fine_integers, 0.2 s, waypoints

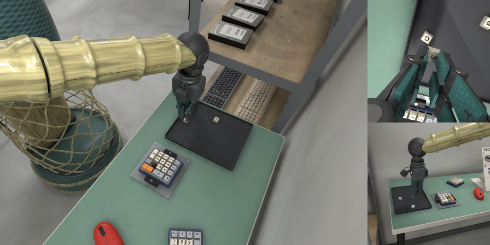R 753 1 93, 0 1 -100, 100 -8 0, 14. Camera 905 -425 658, -21 55 -81, 92 39 3
75276,89,9266,-23069,-21241,-75,1359

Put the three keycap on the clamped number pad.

74442,-5208,9640,-23178,-21167,71,0
